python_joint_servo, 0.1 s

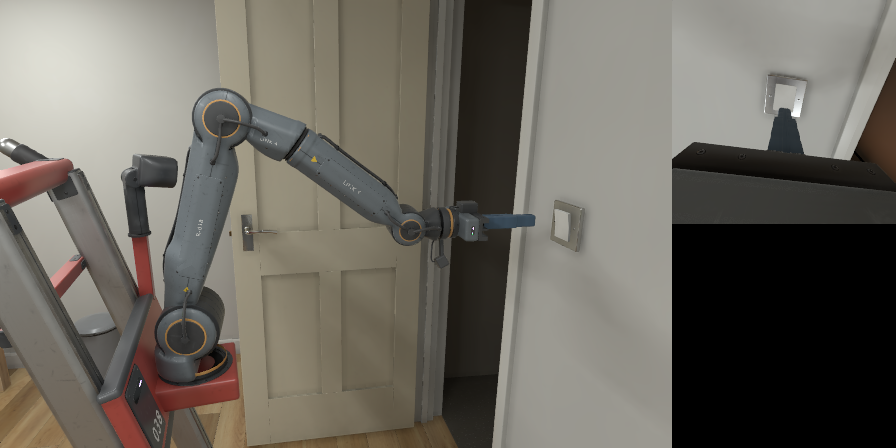R joints 7 8 120 4 -37 -3, 734 -100 1408, 99 -16 0, 16 99 0, 0. Torso joints 742. Camera 88 -885 1641, 25 94 -25, 96 -26 -1
arm.servo_j([0.122, 0.135, 2.092, 0.072, -0.654, -0.053])
arm.gripper.move(0.000)
torso.move(0.742)

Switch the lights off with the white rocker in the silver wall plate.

arm.servo_j([0.122, 0.169, 2.041, 0.072, -0.645, -0.059])
